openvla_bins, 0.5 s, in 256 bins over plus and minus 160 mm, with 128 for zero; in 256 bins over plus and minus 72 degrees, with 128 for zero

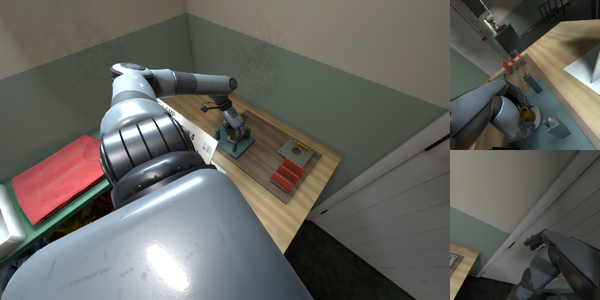R 472 -95 234, 0 57 82, 86 -42 30, 96, tips 17 -13 122, 29 106 123, 6 107 125, -18 107 121. L 35 -73 831, -2 57 82, -79 -51 34, 30, tips 17 -23 123, 26 -70 124, 6 -69 124, -13 -40 67. Base. Head 59 55. Camera 698, 0 -57 -82

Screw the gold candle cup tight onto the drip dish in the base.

128 128 128 128 128 128 255 128 128 128 128 128 128 128 128 128 128 128 128 129 129 128 128 90 72 78 128 128 128 128 128 128 128 128 128 128 128 128 128 128 128 128 128
